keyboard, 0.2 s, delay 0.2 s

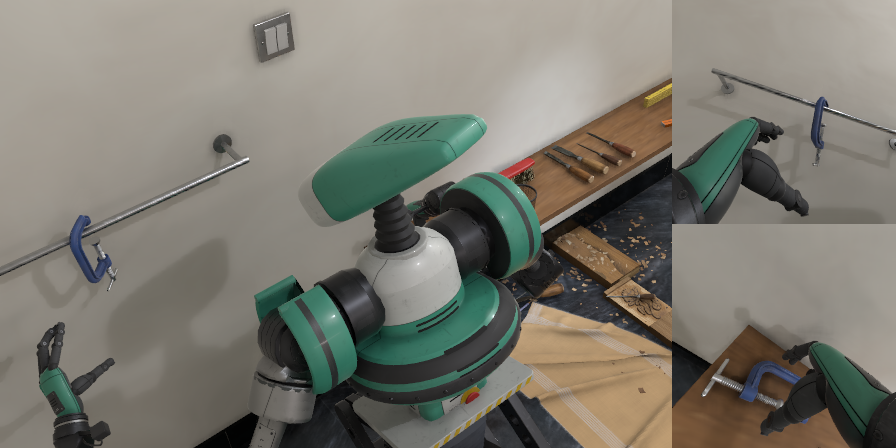R 106 1310 1408, 1 100 -4, -57 4 82, 94, tips 15 -8 124, 24 102 125, 6 102 125, -10 40 66, -22 39 59. L -577 1005 828, 20 5 98, 65 74 -18, 96, tips 15 12 123, 21 -106 124, 4 -106 125, -13 -107 122, -28 -104 102. Camera 1888, -6 66 75, 100 9 0

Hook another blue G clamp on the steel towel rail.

R> a1 w2
